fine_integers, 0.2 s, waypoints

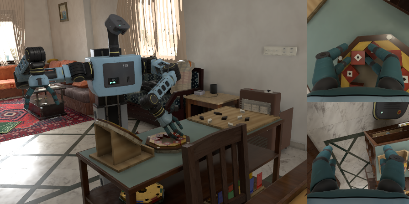R 337 -465 1061, 0 0 -100, 0 100 0, 112, tips 19 -66 131, 19 66 131, -19 66 131, -19 -66 131. L 557 123 870, 17 61 -78, 82 -52 -23, 43, tips 19 30 131, 19 -30 131, -19 -25 130, -19 26 130. Base. Camera 1638 -563 1342, -86 44 -24, 46 88 -4
33747,-46457,106054,0,-31395,-14,11170,1857,-6591,13113,1857,6579,13117,-1857,6578,13118,-1857,-6577,13118,55716,12290,87024,-22941,-11543,-6151,4336,1857,2989,13097,1857,-2967,13111,-1857,-2475,12987,-1857,2626,12974,0,0,0

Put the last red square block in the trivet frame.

33733,-46457,106064,-1,-31399,9,11170,1857,-6583,13117,1857,6567,13123,-1857,6567,13123,-1857,-6567,13123,55307,12546,87065,-22937,-11557,-6170,4385,1857,3013,13093,1857,-3025,13107,-1857,-2845,13078,-1857,2926,13074,13,30,2
